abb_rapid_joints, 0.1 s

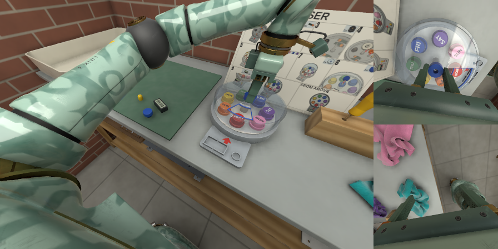R joints 43 139 -23 100 -80 110 -136, 360 -524 218, 0 0 -100, -100 -1 0, 110. L joints 119 11 -79 73 -134 133 110, 602 39 102, -1 0 -100, -100 -9 1, 35. Torso joints 129. Base. Head 32 50. Camera 237 40 332, 54 34 -77, 53 -85 0
T_ROB_R: MoveAbsJ [43.3,139.4,-22.8,100.1,-79.9,109.7,-135.8], vmax, fine, tool0;
T_ROB_R: g_MoveTo 110.0;
T_ROB_L: MoveAbsJ [118.9,11.0,-78.7,72.5,-134.1,132.9,109.5], vmax, fine, tool0;
T_ROB_L: g_MoveTo 35.0;
Set_torso [128.6];
Set_base [0.0,0.0,0.0];
Set_head [31.9,50.1];

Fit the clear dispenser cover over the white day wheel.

T_ROB_L: MoveAbsJ [118.3,11.0,-78.7,72.8,-134.3,132.5,109.9], vmax, fine, tool0;
T_ROB_L: g_MoveTo 0.0;
Set_base [0.1,0.0,0.0];
